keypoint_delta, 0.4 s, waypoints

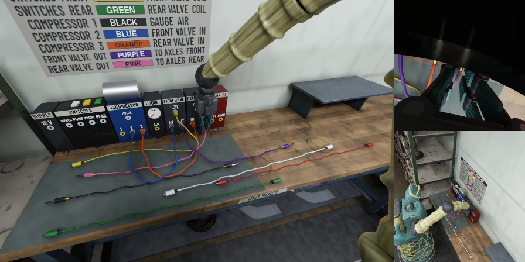R 33 438 591, -2 100 8, 97 0 24, 13. Head -4 39. Camera 500, 0 62 78, 100 0 0

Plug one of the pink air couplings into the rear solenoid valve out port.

R498500502488500500514500506
